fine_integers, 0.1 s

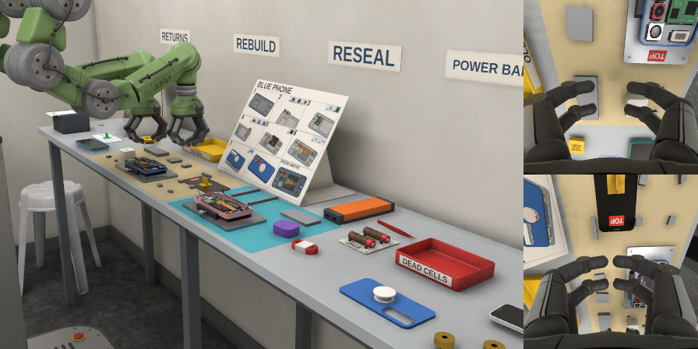R 443 -120 88, 0 0 -100, -100 1 0, 5, tips 18 -11 131, 18 11 131, -18 11 130, -18 -11 131. L 427 127 54, 0 0 -100, -100 0 0, 40, tips 18 28 131, 18 -28 131, -18 -28 131, -18 28 131. Base. Camera -339 -1579 485, 56 78 -28, 81 -58 0
44270,-12024,8821,-22061,22361,56,516,1837,-1051,13077,1842,1065,13056,-1842,1053,13038,-1842,-1076,13057,42743,12745,5394,22179,-22233,27,3999,1832,2757,13087,1842,-2843,13080,-1842,-2795,13088,-1842,2758,13091,0,0,0

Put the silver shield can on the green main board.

44242,-11988,8828,-22054,22359,49,511,1838,-1038,13054,1842,1090,13071,-1842,1063,13032,-1842,-1086,13051,42717,12772,5394,22183,-22237,38,4002,1833,2768,13087,1842,-2857,13040,-1842,-2743,13088,-1842,2787,13101,2365,4883,1
